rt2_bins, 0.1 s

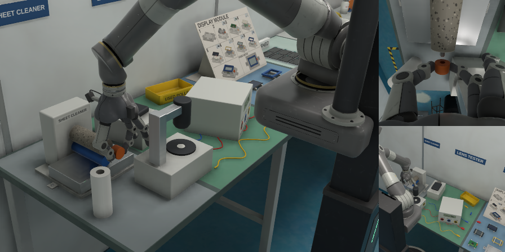R 471 325 123, 0 0 -100, 2 -100 0, 28, tips 0 -26 175, 30 100 174, 0 25 177, -30 97 176. Base. Camera -319 1040 769, 53 -70 -47, -78 -62 3

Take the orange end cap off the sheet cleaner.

0 128 128 130 128 128 128 232 128 128 128 128 128 128 128 128 128 128 128 128 128 128 128
